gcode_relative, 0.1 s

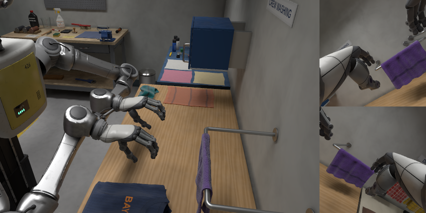R 592 -126 1215, 54 -2 -84, 84 -1 54, 61, tips 12 12 134, 25 89 136, 7 89 135, -12 90 131. L 593 72 1208, 72 -1 -70, -70 1 -72, 61, tips 12 -12 134, 25 -89 135, 7 -89 135, -11 -90 132. Base. Camera 730 -718 1749, -13 85 -51, 99 15 1

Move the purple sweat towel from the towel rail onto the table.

T1 G91 G1 X17.4 Y-4.2 Z6.2 A0.0 B4.0 C0.3 S61.4
T2 G91 G1 X15.3 Y-3.6 Z4.7 A-0.4 B1.6 C0.3 S61.0
